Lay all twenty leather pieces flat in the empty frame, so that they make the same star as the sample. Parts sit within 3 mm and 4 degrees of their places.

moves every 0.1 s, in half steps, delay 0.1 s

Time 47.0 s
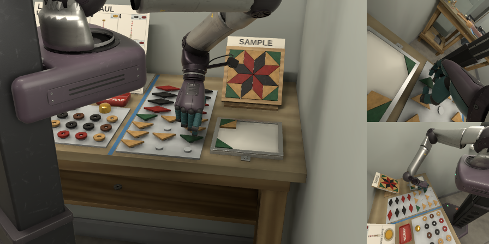C529 R508651512501600503480503402021t517522606i517572608m506543574r490541566l479539560e537550471

R489500491499510501500
R496500496
hold
hold
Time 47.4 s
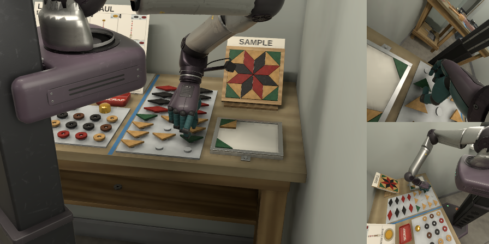C529 R505651510501600502471502404021t517522606i517572608m506543574r490541566l479539560e537551469

hold
R501512499
R501524499499500501500
R501530499
R500526497497500500500
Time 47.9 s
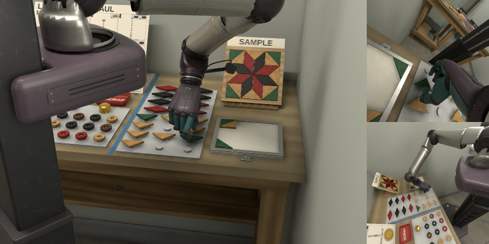C529 R505653510501600501471502404021t517522606i517572608m506543574r490541566l479539560e537552470

R500516497
R499508499t500505500i501495500
hold
Ri501495500
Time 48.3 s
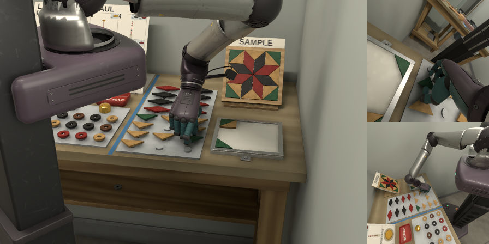C529 R505656510501600500471500404019t517523606i517571608m506543574r490541566l479539560e536554471

Rt500499500i500499500
Rt500500499i500498499m500500499r500500499l500500499
Rm500500497r500500498l500500498
R499498499t500502499i500497499r500500497
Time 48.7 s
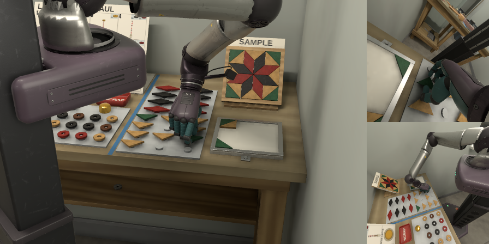C529 R505656510501600500471500404016t517524607i517568608m506543574r490541566l479539560e536554471

R499488499m500500497r500500497l500501498
R503476497500498500500l500501498e504490490
R524468491499490501500
R551468484499478501500m500500499
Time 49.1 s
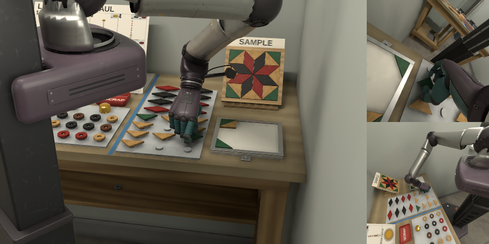C529 R505655510501600500471500404016t517525606i517568608m506543570r490540563l478540557e536554471

R585476476499462501500
R611488468500452500500
R627494464499444499500
R634498463499442499500
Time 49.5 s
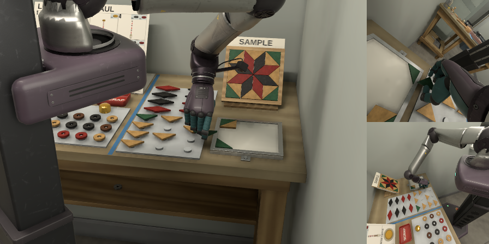C529 R517651507500600500489500401016t517525606i517568608m506543569r490540562l478540556e538548468

R634498463497440500500e506468472
R632498465499440499500
R625502466497444497500
R612508470497450497500
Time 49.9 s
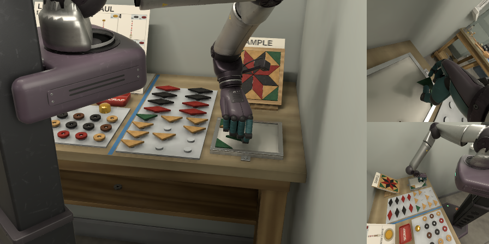C529 R540651501500600499524499403016t517525606i517568608m506543569r490540562l478540556e539542463

R588512476499460499500
R561512483499472499500
R534506489500484497500
hold
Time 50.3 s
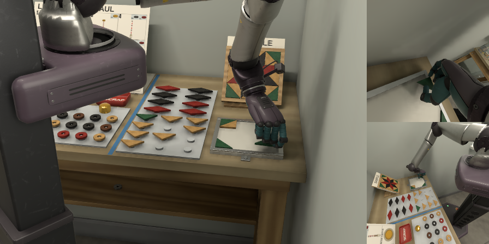C529 R557652497500600498547498412016t517525606i517568608m506543569r490540562l478540556e539539459

hold
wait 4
R497500500
hold
hold
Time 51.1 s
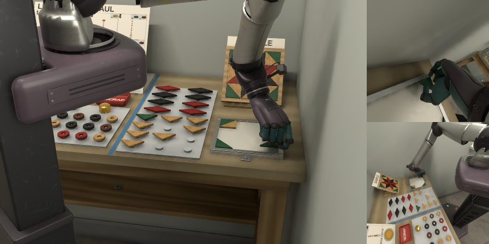C529 R559653496502600498550497413016t517525606i517568608m506543569r490540562l478540556e539539459

hold
R497506500499498499500
R497514500496498498500
R497518500
R499516499
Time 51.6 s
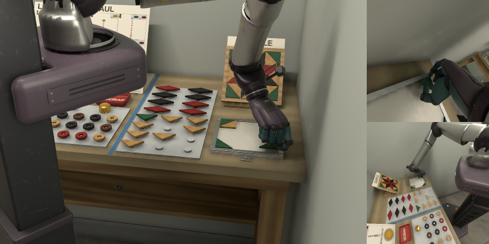C529 R558654496502600496550496414016t517525606i517568608m506543569r490540562l478540556e539540460

R499510499
R499506499t499501500
Rt499500500i500499500
Rt500499500i500501500
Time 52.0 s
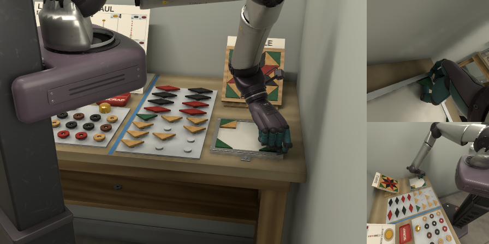C529 R558656496502600496551495414016t517525607i517568608m506543569r490540562l478540556e539541461

Rt500497500i499504500
Rt500497500
hold
hold
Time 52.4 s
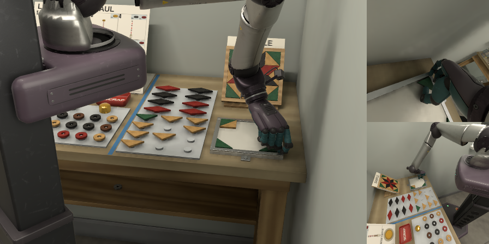C529 R558656496502600496551495414021t517521607i517572608m506543569r490540562l478540556e539542462

R502500496i500501500
R503500492
R504500490
R503498492
hold
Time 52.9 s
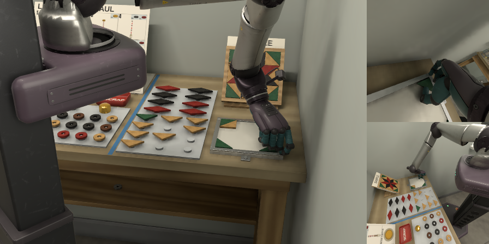C529 R559657495502600496551495414021t517521607i517572608m506543569r490540562l478540556e539541461

Ri500501501
hold
R499500499i500500501
hold
Ri500499500
R499492499
R497476500
R486466503500502500500i499501500m500500501r500500501l500500501e500482494
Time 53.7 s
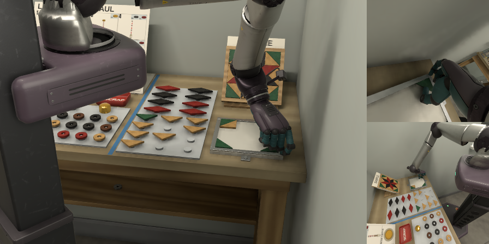C529 R559656495502600496551495414021t517521607i517572608m506543569r490540562l478540556e539541461

R463466505500508500500i500501500m500500503r500500502l500500502e500484492
R433476506501516501500m500500504
R405486508501522501500r500500502
R384494509503528500500r500500502l501500501
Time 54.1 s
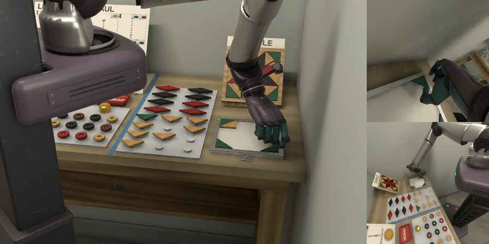C529 R554651496502600496547495412021t517521607i517572608m506543572r490540564l478540558e539538459

R372498512503530500500i500500499m500500501
R370498511501530501500
R372498512501530501500l500499501
R372498512503530503500
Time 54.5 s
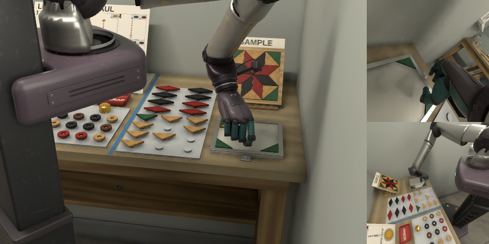C529 R534651498501600497532497405021t517521607i517572607m506543574r490540566l479540559e539540463

R371500510504530502500e495540521
R371500510504530502500
R371500510501532501500
R371498510501532501500
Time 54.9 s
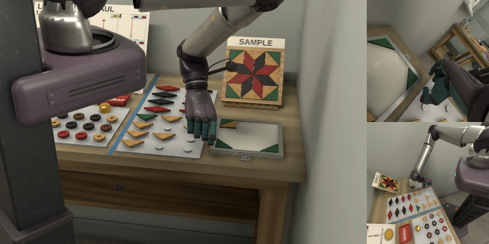C529 R512651500501600499515499401021t517521607i517572607m506543574r490540566l479539560e538546467

R371498510501530501500
R371498510504530502500
R371500510504530502500e484548535
R377500507503530500500e481550535
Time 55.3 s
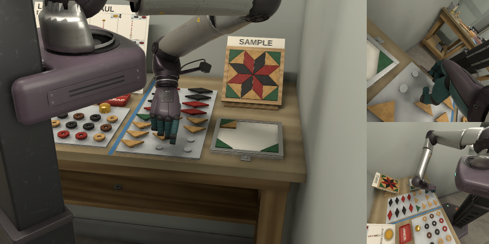C529 R490650502500600500497500400021t517521607i517572607m506543574r490540566l479539560e536553474

R384500509503528500500e479548536
R404502507503524500500
R428502506501518501500
R455502502
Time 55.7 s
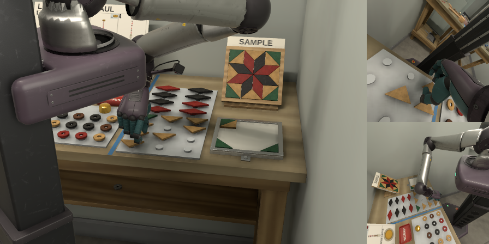C529 R471651504501600502480502402021t517521607i517572607m506543574r490540566l479539560e532561480

R477500500501506501500
R490500498
hold
hold
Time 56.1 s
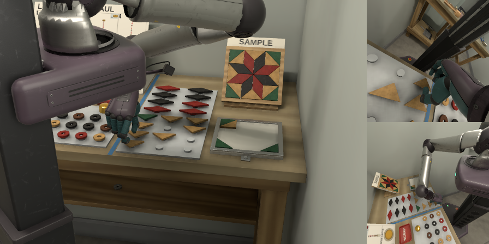C529 R465651505501600502475502403021t517521607i517572607m506543574r490540566l479539560e531563482

hold
hold
hold
R502500496
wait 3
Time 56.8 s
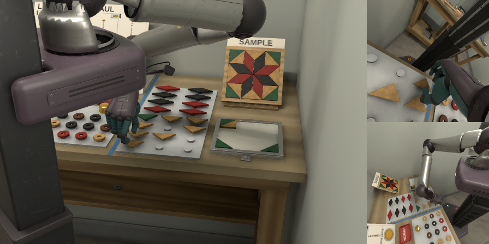C529 R465651504500600502475502403021t517521607i517572607m506543574r490540566l479539560e531563482

R500510497
R502522496
R502528496
R501524499
R501516499
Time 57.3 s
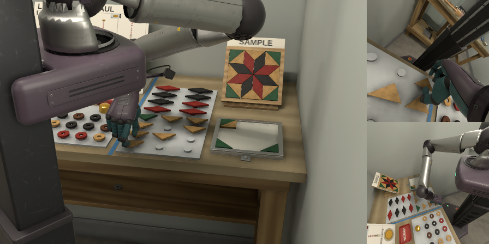C529 R465654504500600502475502403021t517521607i517572607m506543574r490540566l479539560e531564482

Rt500505500i500495501
hold
Ri501495500
R499500499
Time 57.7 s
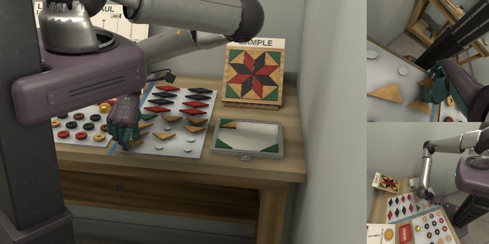C529 R465656504500600502475502403016t517524607i517569608m506543574r490540566l479539560e530565482

Rt500499499m500500499l500500499
Rm500500498r500500498l500501498
R499498499t500500499i500497499m500500497r500500497
R500488497t500502499m500500497l501501498
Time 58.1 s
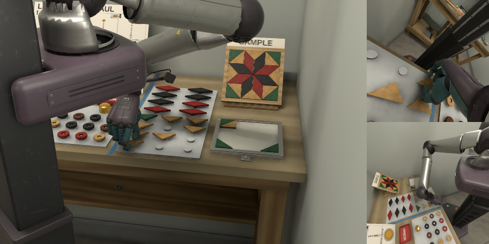C529 R465656504500600502475502403017t517524606i518567608m506543573r490540565l478539559e530565482

R503476497499496499500r500501498l501500498
R514468497499484499500m500500498
R530468499500468500500e504470507
R551476501500448500500r500500499e504466510
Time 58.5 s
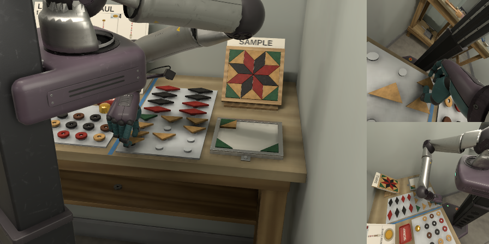C529 R466653504501600502478502403016t517524606i517568608m506543570r490541562l479540556e531563483

R566488500501432499500e502456517
R575496500501424499500e500450523
R579498502501420499500e501446518
R579498502500418500500e501448513
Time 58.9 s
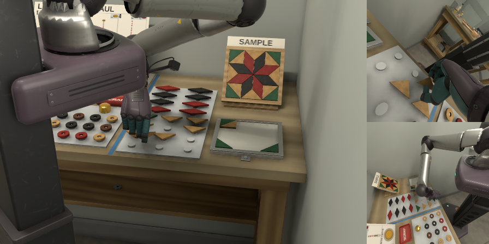C529 R476651505500600503513503401016t517524606i517568608m506543569r490541562l479540556e531556485

R579498502500418500500e503448506
R579498502500418500500
R581498503501418499500
R581498500501418499500
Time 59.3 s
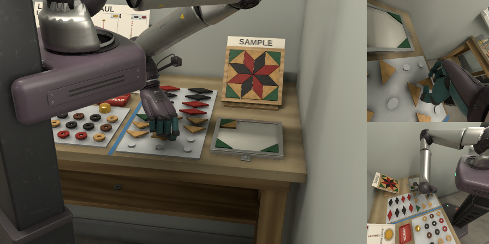C529 R490651505498600503557503418016t517524606i517568608m506543569r490541562l479540556e532547486

R581498500500418500500
R581498500500418500500e509436472
R579498502501418501500e508436465
R579498502501418501500e508436459
